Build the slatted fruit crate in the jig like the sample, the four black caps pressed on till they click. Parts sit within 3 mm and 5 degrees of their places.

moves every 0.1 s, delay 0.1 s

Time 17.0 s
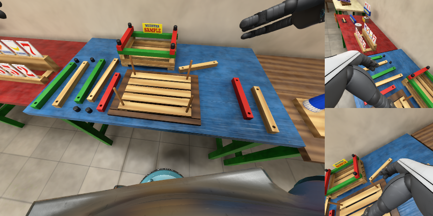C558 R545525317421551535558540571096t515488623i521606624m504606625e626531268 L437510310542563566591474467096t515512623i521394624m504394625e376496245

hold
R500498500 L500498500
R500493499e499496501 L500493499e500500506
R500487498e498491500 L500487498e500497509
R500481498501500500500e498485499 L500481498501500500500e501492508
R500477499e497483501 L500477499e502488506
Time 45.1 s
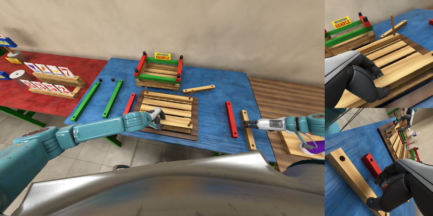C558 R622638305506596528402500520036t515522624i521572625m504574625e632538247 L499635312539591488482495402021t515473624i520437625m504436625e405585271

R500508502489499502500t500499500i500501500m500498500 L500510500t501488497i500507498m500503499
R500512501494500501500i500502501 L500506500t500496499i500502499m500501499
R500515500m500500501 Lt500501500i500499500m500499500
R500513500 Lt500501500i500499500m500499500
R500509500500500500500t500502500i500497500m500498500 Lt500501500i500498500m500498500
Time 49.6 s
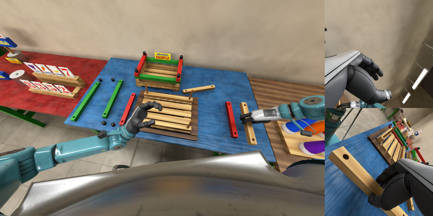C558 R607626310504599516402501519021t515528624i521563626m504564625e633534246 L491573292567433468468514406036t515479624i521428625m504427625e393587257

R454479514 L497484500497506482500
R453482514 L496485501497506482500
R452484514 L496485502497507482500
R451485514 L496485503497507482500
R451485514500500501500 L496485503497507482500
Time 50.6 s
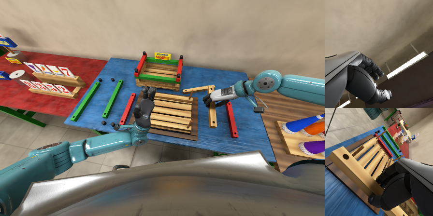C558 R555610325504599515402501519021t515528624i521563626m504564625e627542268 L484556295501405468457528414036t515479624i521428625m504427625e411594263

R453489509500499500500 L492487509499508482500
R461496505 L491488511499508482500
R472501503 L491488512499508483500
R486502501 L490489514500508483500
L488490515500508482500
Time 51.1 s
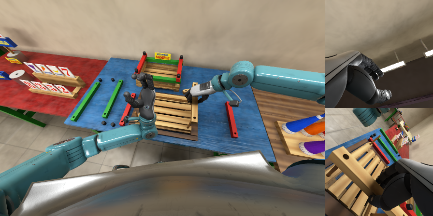C558 R538608328504599515402501518021t515528624i521563626m504564625e619546281 L477550301466410471456542420036t515479624i521428625m504427625e421595267

R500500499500500501500 L486490518500508482500
L486491518500507483500
L490495512500504490500
hold
hold
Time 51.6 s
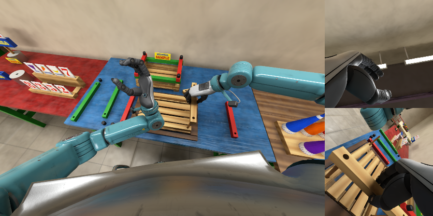C558 R538608328503599515402500518021t515528624i521563626m504564625e619546281 L471547309445420476460551424036t515479624i521428625m504427625e426594270

L500500499500500500500
R500500501 L501500500
R500504501499501500500
R500508502 L500500500
R500510501499501500500
R500510500
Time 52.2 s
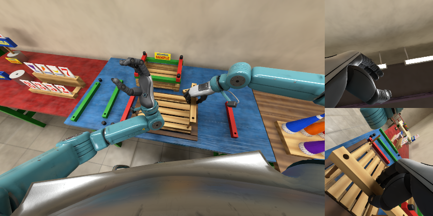C558 R538610329503599514402500519021t515528624i521563626m504564625e619548281 L471547309444421476460551424036t515479624i521428625m504427625e426594270

R500509500
R500508500
R500505500
hold
hold
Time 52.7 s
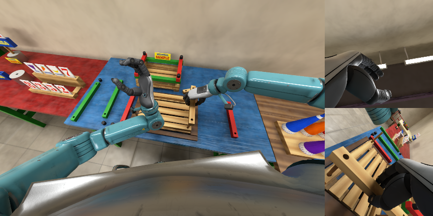C558 R537614328503599514402500520021t515528624i521563626m504564625e618549282 L471547309445420476460551424036t515479624i521428625m504427625e426594270

R499506500
R498514500
R499522500
R499526500
R499529500
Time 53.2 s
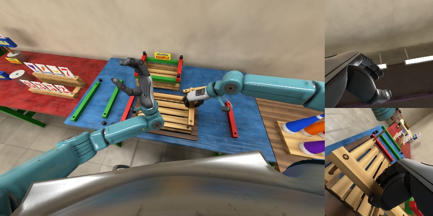C558 R537621329503599514402500520021t515527624i521563625m504564625e617553282 L471547309445420476460551424036t515479624i521428625m504427625e426594270

R500529500
R500523500
R501516500t501512497i500492498m500497499
R501509500t500504499i500497499m500499500
R501503500t500499500i500501500m500501500
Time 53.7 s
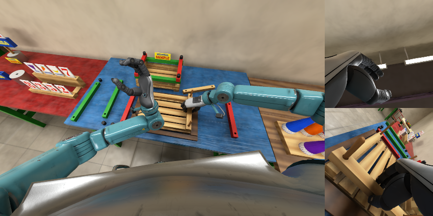C558 R537633328503599513402500520021t515527624i521563626m504564625e615557283 L471547309445420476460551424036t515479624i521428625m504427625e426594270

R501501500499500499500t500499500m500501500
Rt500498500i500502500m500502500
Rt500498500i500502500m500503500
Rt500494500i500507500m500506500
Rt500496500i500507500
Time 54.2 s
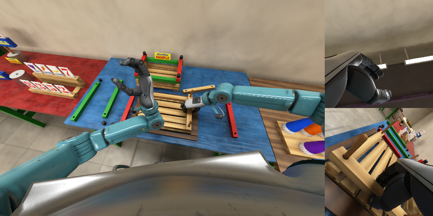C558 R537633328504599513402501520028t515524624i521566626m504567625e614557283 L471547309445420476460551424036t515479624i521428625m504427625e426594270

Rt500498500m500504500
R500496500 L499499502500501498500t500502500i500497500m500498500
R500485501500501500500 L493498508500503494500
R501473503499504501500 L488497514500504489500
R504465509497510501500 L483497519501505486500
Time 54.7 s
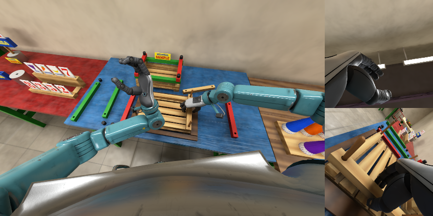C558 R538629329504599513402501521036t515521624i521573626m504572625e616555283 L469547311439424477461554425039t515480624i521426625m504426625e428594271

R508462517495515501500t500498500i500502500m500503500 L481497521501506485500
R512463525495517502500 L479499523501507484500
R515467530495517502500m500502500 L477501524502508483500
R518473535495517502500 L476503525502508483500
R519478538496517503500 L475505525502508483500
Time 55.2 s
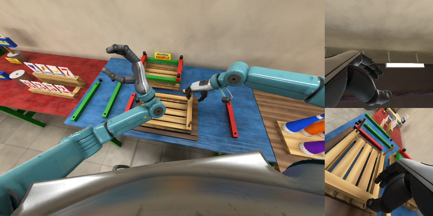C558 R544610340503600503412501547040t515520624i521574626m504575625e617548283 L457547323418446484470566431040t515481624i521425625m504425625e431591275

R520484540496518503500 L476508525502507483500
R521488541496518503500 L476509523503507482500
R521495541497517503500 L477511522503507482500
R522502541497517503500 L477512522504507483500
R521511540497517504500 L478514521505507483500
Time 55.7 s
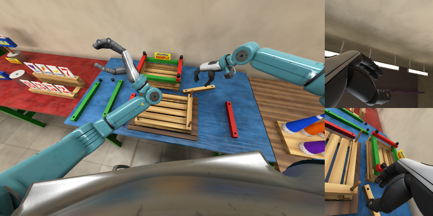C558 R555604361496600496431501573040t515519624i521575626m504575625e613548289 L444553337403476494484577438040t515481624i521425625m504425625e434590277

R520518538498517504500 L480515519505507483500
R517527532498517504500e484510512 L481516518505506483500
R514536526498518504500e483513511 L481517517506505483500
R511542520499518504500e484517508 L482518517506505483500
R508544514499517504500 L484519516506504483500
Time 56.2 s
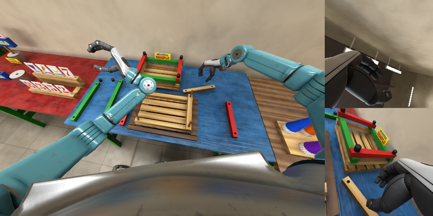C558 R564617379486599493458501591040t515519624i521575626m504575625e604555295 L433563347400507504504585447040t515481624i521425625m504425625e435589278

R505540507499514503500 L485519514506503483500
R503533503500512503500 L485519513507503483500
R501524501500508502500 L485521512507503482500
R501515500500505501500 L486522512506502482500
L487523511506501483500
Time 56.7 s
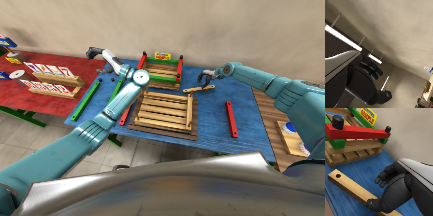C558 R566634382479598495479501598040t515519624i521575626m504575625e599562296 L425575355408538512530585456040t515481624i521425625m504425625e437589278

R500502500 L488524510507501483500
L489525509507501482500
L489525509506500482500e499499501
L490526508506499482500e493497503
L491526507506499482500e493498502
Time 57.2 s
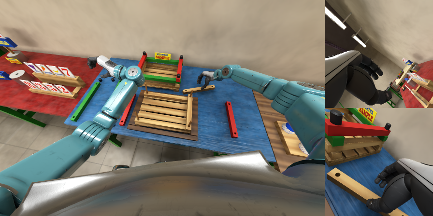C558 R566635382479598495480500598040t515519624i521575626m504575625e599563296 L419589361425564518556575466040t515481624i521425625m504425625e437588278

L492527506506499482500
L492528505505498482500
L493529504505498483500
L494528504506498483500
L495529503506498482500
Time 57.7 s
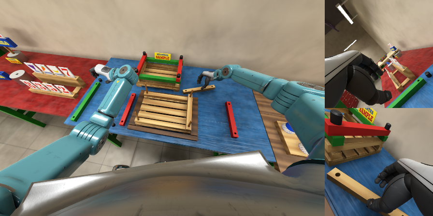C558 R566636382479598495480500598040t515519624i521575626m504575625e599563296 L416605364449583523579556475040t515481624i521425625m504425625e437590277

L496530502505499482500
L496529502505499482500
L497529501506498482500e491505494
L497529500506498482500e484504494
L497528500506498483500e481504493
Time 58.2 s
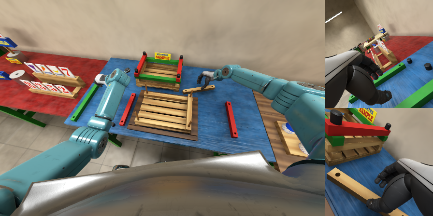C558 R566636382479598495480500598040t515519624i521575626m504575625e599563296 L415622365478592531594528482040t515481624i521425625m504425625e433592274

L498527499506499483500e482504492
L498525498506499484500e483505490
L498519499506499487500e484504492
L498514499504499490500e486502494
L499507499e492501497
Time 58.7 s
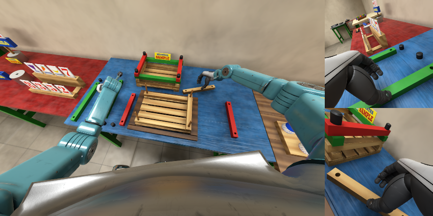C558 R566635382479598495480500598040t515519624i521575626m504575625e599563296 L415634365503591541599503486040t515481624i521425625m504425625e425594270

L500502500e497500499
L500500500
hold
R500503500t501502500i500497500m500497500
R500513500500501500500t501505500i500496500m500499500
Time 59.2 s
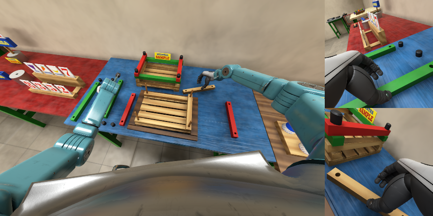C558 R566636382479598495480500598039t515520624i521574626m504574625e599563296 L415635365506591541599500486040t515481624i521425625m504425625e424594269

R500522500t500502500i500498500m500498500
R500523500t500505499i500497499
R500518500t500502500i500496500m500497500
R499510500501500501500t500503500i500495500m500495500
Rt500503500i500496500
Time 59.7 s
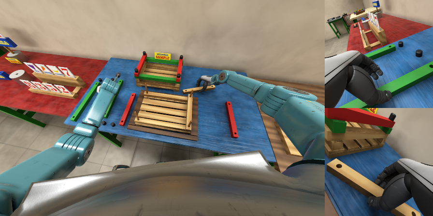C558 R566645381478597496481500598029t515525624i521568626m504570625e593568296 L415635365506591541599500486040t515481624i521425625m504425625e424594269

Rt500503500i500494500m500495500
R500500500500500499500t500503500i500495500m500495500
Rt500498500i500500499m500495500
Ri500501499m500495500
Rt500504499i500496499m500500499
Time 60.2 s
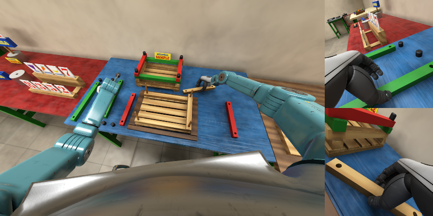C558 R566645382478598496481500598025t515524624i521565625m504564625e593568296 L415635365506591541599500486040t515481624i521425625m504425625e424594269

Rt501512498i500492499m500499499
R500497500t501517496i499489497m500498498
R500486500500498500500t501517496i499489497m500496499
R498472500500495500500t501515496
R493460498500491500500e517478500
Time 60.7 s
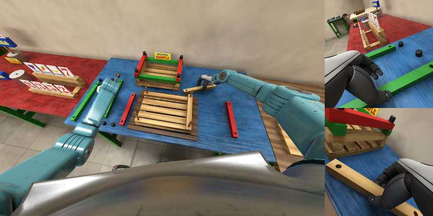C558 R565639381479598495478500597021t515527624i521563625m504564625e597566296 L415635365506591541599500486040t515481624i521425625m504425625e424594269

R486453495500487500500t502515496m501495498
R478454491500486500500
R471458488499485500500
R464464486499485500500
R460469484500485501500
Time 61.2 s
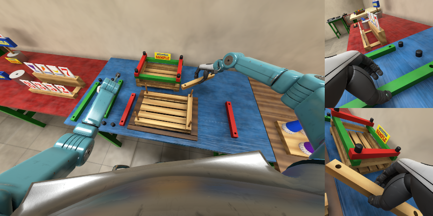C558 R552617376481598490454500589021t515527624i521563625m504564625e602555296 L415635365506591541599500486040t515481624i521425625m504425625e424594269

R457475482500485501500
R455479481499485500500e491492509
R452483481499486500500e487492511
R451486481500486500500
R452489480500485500500
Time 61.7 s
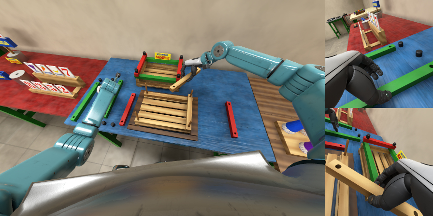C558 R528606366485598485432500573021t515527624i521563625m504564625e597552301 L415635365506591541599500486040t515481624i521425625m504425625e424594269

R451491480500485500500
R451493480499485501500
R450495480499485501500
R450497480500486500500e469499513
R451499480500486500500e467499512
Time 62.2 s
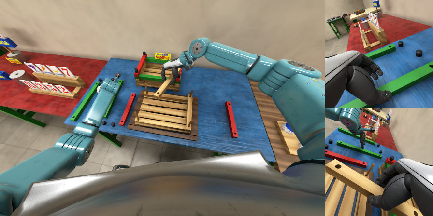C558 R501603356489598481414500551021t515527624i521563625m504564625e583553308 L415635365506591541599500486040t515481624i521425625m504425625e424594269

R451500480500485500500e464501510
R451503479500485500500
R451504479500486500500
R453507480500487500500
R463510485500489501500
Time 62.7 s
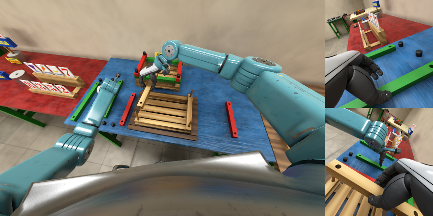C558 R475605345495598479404501527021t515527624i521563625m504564625e561555312 L415635365506591541599500486040t515481624i521425625m504425625e424594269

R476511490500492501500
R489507495t503515496i500488496m500496499
R496503498501499500500
hold
hold
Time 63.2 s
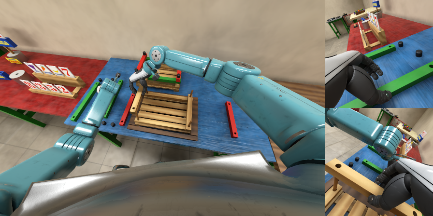C558 R468608342496598479402500519021t516527624i522563625m504564625e554557312 L415635365506591541599500486040t515481624i521425625m504425625e424594269

R501504501499501500500
R501508501499501501500
R500509500
R500508500
R500508500
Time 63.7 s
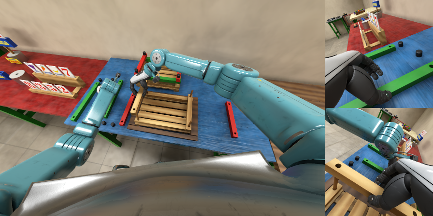C558 R469611342495597478402499520021t516527624i522563625m504564625e554559311 L415635365506591541599500486040t515481624i521425625m504425625e424594269

R500508500
R500505500
R500502500
hold
hold
R499506500
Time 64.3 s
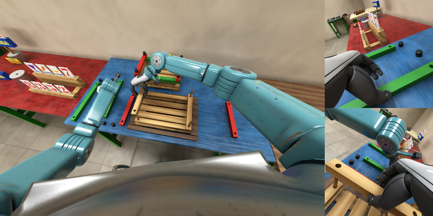C558 R469614342495597478402499520021t516527624i522563625m504564625e554560310 L415635365506591541599500486040t515481624i521425625m504425625e424594269

R498513500
R499521500e493506497
R499527500e492509496 L500502500t500498500i500503500m500503500
R499529501 L500512501501500500500t500496500i500502500m500501500
R500529500 L501522501t500498500m500502500
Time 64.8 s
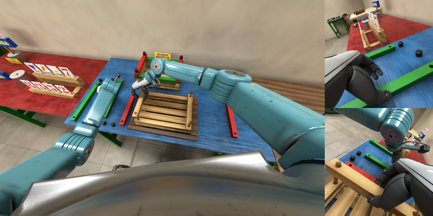C558 R468624342495597478402499520021t516527624i522562625m504563625e550565308 L415636365506591541599500486038t515480624i521427625m504427625e424594269

R501523500 L501523501t500496500i500502500
R501516499t501512497i499492497m500498499 L500518500t500498500i500503500m500503500
R501508500t500504499i500497499m500499499 L500510500t500496500i500505500m500505500
Rt500499500i500501500m500501500 Lt500496500i500505500m500505500
Rt500499500i500501500m500501500 Li500505500m500505500
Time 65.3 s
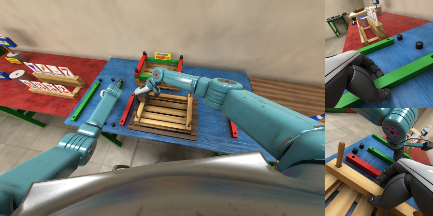C558 R469633342495597478402499520022t516526624i522563625m504564625e548568306 L415645365506591542599500486029t516475624i521431625m504431625e426594270

Rt500498500i500502500m500502500 L500500500t500496500i500505500m500505500
Rt500498500i500502500m500503500 Lt499496500i500503500m500505500
Rt500494500i500507500m500507500 Lt500498500m500501500
R500500501499500500500t500496500 Lt500492498i500505499m500501499
Rt500498500 Lt501486496i500508497m500503498
